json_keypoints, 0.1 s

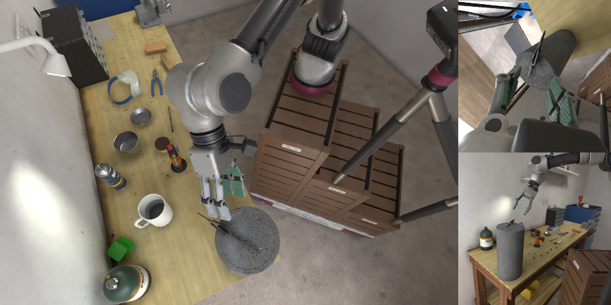R 368 599 1111, -37 43 -83, -13 -90 -41, 60. Camera 300 731 1611, 18 -43 -89, -93 -36 -2
{"arm": {"points": [412.0, 548.1, 1210.1, 373.3, 635.6, 1127.2, 362.6, 563.0, 1094.5]}}

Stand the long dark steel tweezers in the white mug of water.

{"arm": {"points": [414.5, 553.1, 1208.1, 376.5, 641.3, 1125.7, 365.5, 569.0, 1092.5]}}
